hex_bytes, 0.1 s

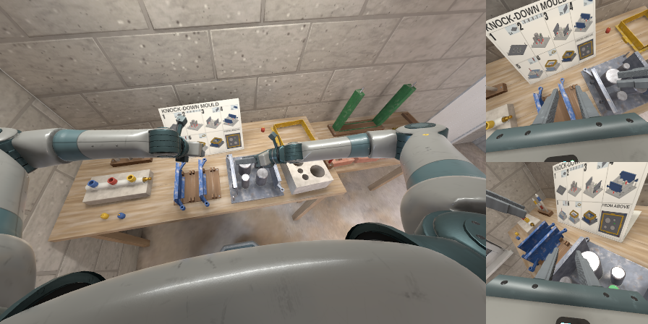R -7 650 424, -78 58 24, 57 50 65, 43. L -199 566 406, 5 87 49, 100 -1 -8, 43. Base. Head -9 57. Camera 1617, 0 84 54, 100 0 0

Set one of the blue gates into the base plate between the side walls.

8197D083B7B8797823AAD7EA7777E67EB865822A93800800800800800
